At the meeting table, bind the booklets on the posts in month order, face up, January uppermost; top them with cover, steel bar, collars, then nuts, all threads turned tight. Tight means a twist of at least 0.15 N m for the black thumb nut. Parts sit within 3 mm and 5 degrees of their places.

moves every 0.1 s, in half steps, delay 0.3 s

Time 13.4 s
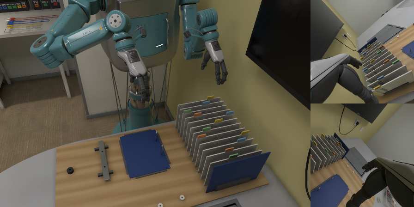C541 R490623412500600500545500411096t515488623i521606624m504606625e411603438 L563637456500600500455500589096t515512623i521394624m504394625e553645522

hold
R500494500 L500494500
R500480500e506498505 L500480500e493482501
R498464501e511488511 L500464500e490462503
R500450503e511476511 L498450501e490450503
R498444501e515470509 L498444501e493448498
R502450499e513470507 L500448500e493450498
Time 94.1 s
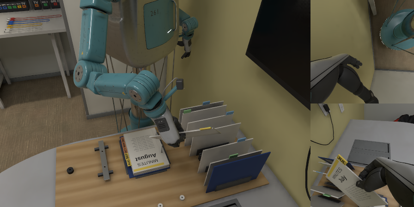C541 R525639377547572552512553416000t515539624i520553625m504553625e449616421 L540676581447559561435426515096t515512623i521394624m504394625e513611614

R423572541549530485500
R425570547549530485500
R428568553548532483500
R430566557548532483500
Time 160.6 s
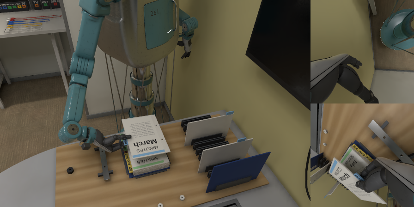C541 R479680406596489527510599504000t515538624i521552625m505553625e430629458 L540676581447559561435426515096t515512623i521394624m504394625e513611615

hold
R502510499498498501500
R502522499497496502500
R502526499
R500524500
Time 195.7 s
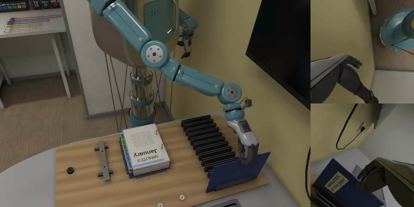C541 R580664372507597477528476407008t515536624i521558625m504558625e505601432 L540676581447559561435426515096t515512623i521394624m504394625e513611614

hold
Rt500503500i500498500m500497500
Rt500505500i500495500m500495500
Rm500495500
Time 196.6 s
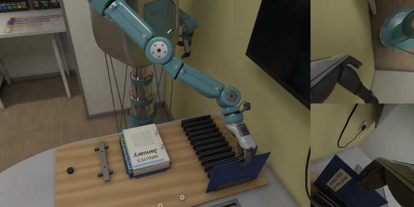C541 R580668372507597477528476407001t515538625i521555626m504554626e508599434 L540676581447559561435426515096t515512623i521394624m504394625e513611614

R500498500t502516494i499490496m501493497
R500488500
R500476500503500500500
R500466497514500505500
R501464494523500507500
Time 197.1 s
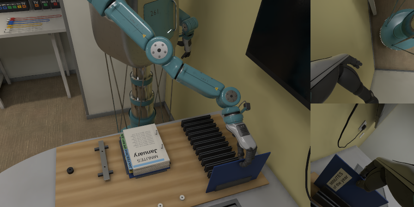C541 R580668372507597477528476407000t515540624i521554625m504554625e508600434 L540676581447559561435426515096t515512623i521394624m504394625e513611614

R505470494529500508500
R502480496530500510500
R500488500519500505500
hold
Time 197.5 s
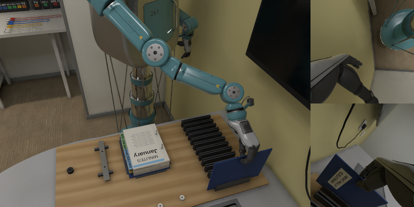C541 R580662372504599486528485405000t515539624i520553625m504554626e506599431 L540676581447559561435426515096t515512623i521394624m504394625e513611614

hold
hold
hold
hold
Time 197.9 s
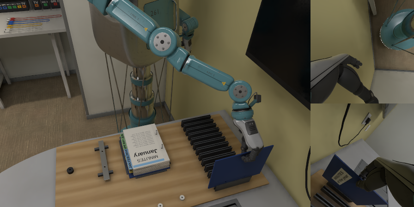C541 R580660372500600500528500404000t515539624i520553625m504553625e512590430 L541676581447559561435426515096t515512623i521394624m504394625e513611614

R493482485510502497500
R483466468522506493500
R462462454533512487500
R441472452541520484500
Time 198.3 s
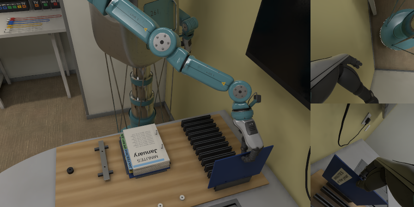C541 R580660372500600500528500404000t515539624i520553625m504553625e512590430 L541676581447559561435426515096t515512623i521394624m504394625e513611614

R422484462545526480500
R414498478550530479500
R406512497552530482500t501517494m500495498e415548465
R406518509552530482500e412550474
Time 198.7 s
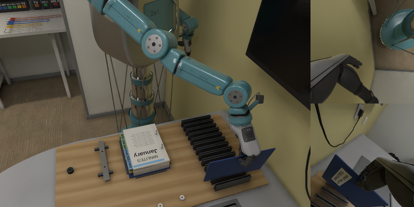C541 R575654366507598517523515404000t515539624i520553625m504553625e506587421 L541676581447559561435426515096t515512623i521394624m504394625e513611614

R402524520551528484500e410556488
R400526527549528482500
R399530533550526479500
R398532538548526478500
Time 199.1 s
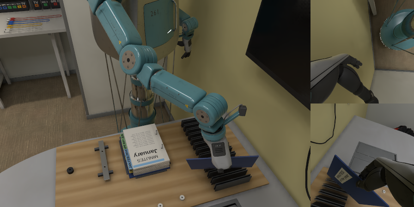C541 R555654364530582550505550414000t515539625i520553625m504553625e488598414 L540676581447559561435426515096t515512623i521394624m504394625e513611615

R398532541546526477500
R397532544544526479500
R397532547543526477500
R397532549542528475500
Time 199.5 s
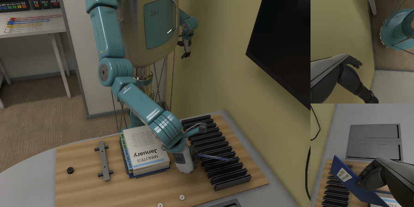C541 R535659371551555566500577436000t515539625i520553625m504553625e469610416 L540676581447559561435426515096t515512623i521394624m504394625e513611615

R398532554542528475500
R397532557540530477500i500492497m500496498
R398532561540530479500
R401532561538532481500
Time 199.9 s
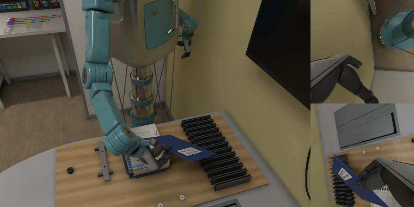C541 R514665380571524566504592462000t515538625i520553625m504552625e451620426 L540676581447559561435426515096t515512623i521394624m504394625e513611615

R410530560534530482500
R422530556531526484500
R438526548526520488500
R453524537519516493500
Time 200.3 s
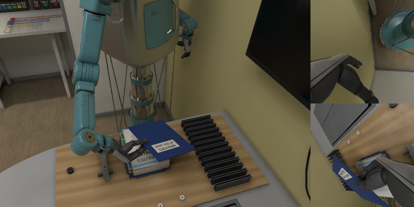C541 R495669391585498553512598484000t515538625i521553625m504553625e438626440 L540676581447559561435426515096t515512623i521394624m504394625e513611615

R467520526514512495500
R477518520510508497500
R487516513508506497500
R493514508t500518493m500496499
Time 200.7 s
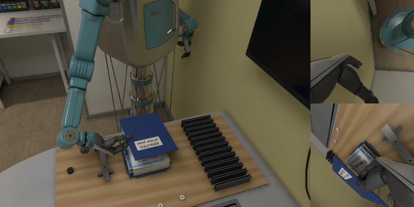C541 R479675401592479533521598502000t515538625i521553625m504553625e431628450 L540676581447559561435426515096t515512623i521394624m504394625e513611615

R498512504
R498510501
R500506500
hold
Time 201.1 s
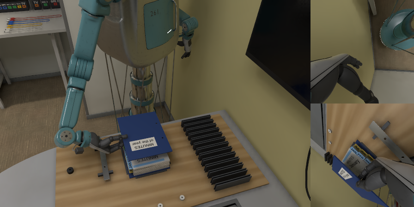C541 R475679404593475527524597507000t515538625i521553625m504553625e431628452 L540676581447559561435426515096t515512623i521394624m504394625e513611615

hold
hold
hold
hold
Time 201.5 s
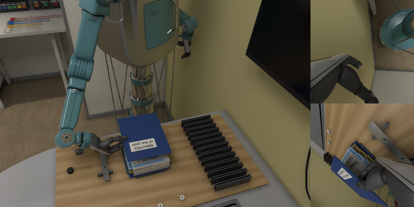C541 R475680404593476527523597507000t514539625i521553625m503553626e431628451 L540676581447559561435426515096t515512623i521394624m504394625e513611615

hold
R500508500498502504500
R502516499496504508500
R502518499496504508500
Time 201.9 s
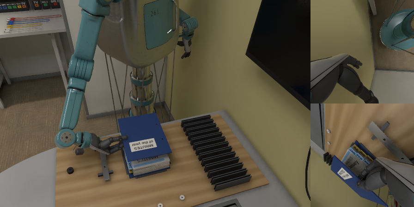C541 R475680404593476527523597507000t514539625i521553625m503553626e431628451 L540676581447559561435426515096t515512623i521394624m504394625e513611615

R500514500496502505500
R500510500498500507500
R503504500497498510500
R502500499496496508500
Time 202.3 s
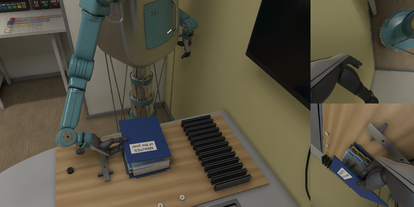C541 R476682404594480526520598505000t514539625i521553625m503553626e431628452 L540676581447559561435426515096t515512623i521394624m504394625e513611615

R500498500498494507500
R499498498499494506500
R499498498499492506500
Ri500493498m501496498
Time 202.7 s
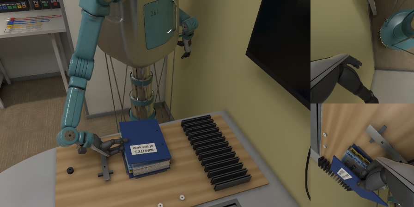C541 R476684404595486527514599502000t514539625i521553625m503553626e431629453 L540676581447559561435426515096t515512623i521394624m504394625e513611615

R502500499498500504500
R503502500498504504500
R502502503498506504500
R502500503500504503500
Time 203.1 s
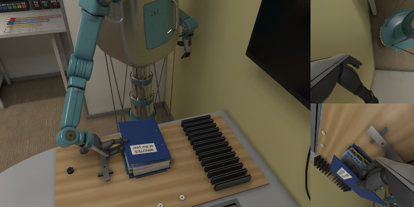C541 R476684404594491532509600502000t514539625i521553625m504553626e430628452 L540676581447559561435426515096t515512623i521394624m504394625e513611615

hold
hold
R503500500502502509500
R503500500502502519500
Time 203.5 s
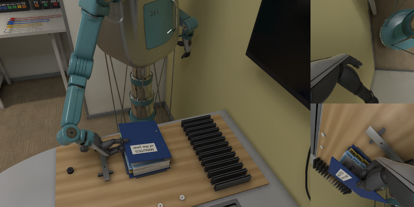C541 R476685404595494529506600500000t514539625i521553625m504554626e430629455 L540676581447559561435426515096t515512623i521394624m504394625e513611615

R503500500498500524500t502519493m500495498
R503500500495500529500
R504498502493500530500
R504494502490500530500
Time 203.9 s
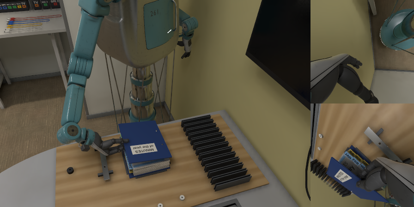C541 R476685404596500528499600501000t514539625i521552625m504554626e429629457 L540676581447559561435426515096t515512623i521394624m504394625e513611615

R506494501490500530500
R506496501492500526500t502517493m501493496
R506496501493500521500
R506498501497500515500t502512495i499494497m500494497
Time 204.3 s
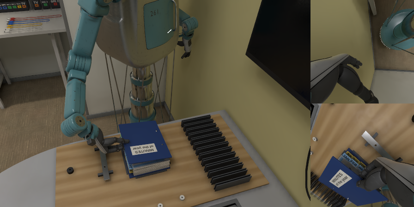C541 R476685404594522528478598496000t514540624i521553626m504555626e426628462 L540676581447559561435426515096t515512623i521394624m504394625e513611615

R504500502499500508500t500504499i500497499m500497499
R503500500t500499500i500499500m499500500
Rt500498500i500501500m500501500
Rt500498500i500501500m500501500
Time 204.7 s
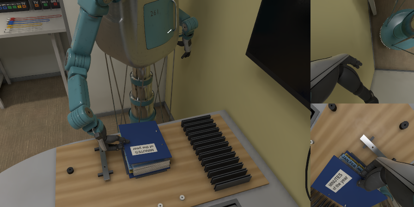C541 R476685404589538526463593492000t514541624i521554626m504556626e425628464 L540676581447559561435426515096t515512623i521394624m504394625e513611615

Rt500497500i500502499m500502499
Rt500495500i500506499m500505499
Rt501495500m500504499
Rm500502499
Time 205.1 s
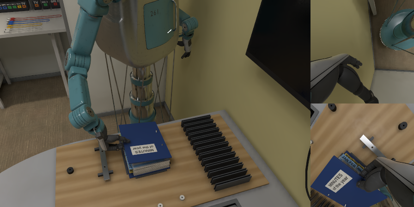C541 R476685404588539526462592492003t514539624i521556626m504557627e425628464 L540676581447559561435426515096t515512623i521394624m504394625e513611615

Rm500499500
Ri500499500
Rt501500500
Ri500498500m501498499
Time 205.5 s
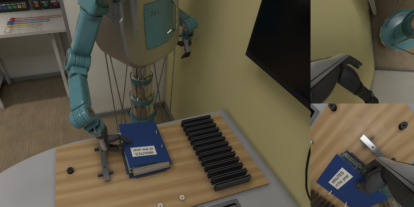C541 R476685404588539526462592491014t514533624i521562625m504562625e425628464 L540676581447559561435426515096t515512623i521394624m504394625e513611615

Rm501498499
hold
R500500500498500501500m500498499
R494500499496500511500
R488500497495500519500
R477500493494500522500
R470500490493500521500t500496500i500504500m499503499
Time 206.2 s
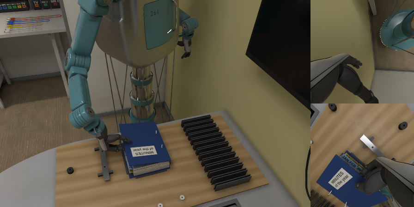C541 R476685404588539526462592491012t515533624i521560625m505560625e425628464 L540676581447559561435426515096t515512623i521394624m504394625e513611615

R464496490490498513500t500491500i500509500m499510499
R463492491485494507500t500490500i500510500m500512500
R468488492478478497500m500508501
R475484491471460492500
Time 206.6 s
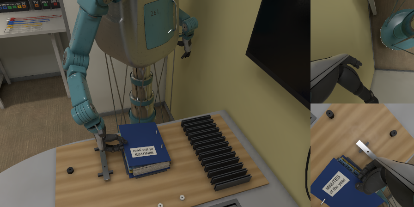C541 R472686403582552524449585487013t515533624i521561625m504561625e423627464 L540676581447559561435426515096t515512623i521394624m504394625e513611615

R483480491467448490500
R487480493467444490500
R489480493468444492500
R491482495468444492500
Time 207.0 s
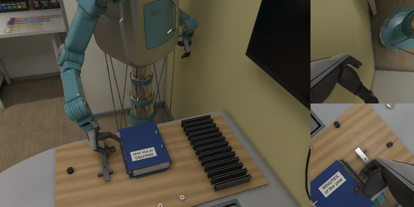C541 R466684401579556526451582471032t515524624i522570625m504571625e417624466 L540676581447559561435426515096t515512623i521394624m504394625e513611615

R491482495470442493500
R492480496470442493500
R495480496470442493500
R495482496470442493500
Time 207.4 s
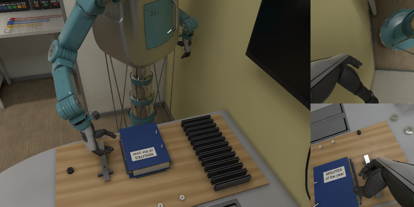C541 R462680400567560544479572434033t515523624i522571625m504572625e411620464 L540676581447559561435426515096t515512623i521394624m504394625e513611615

R495484496470442493500
R494484499471444495500
R494484499471444495500
R496484498471442495500
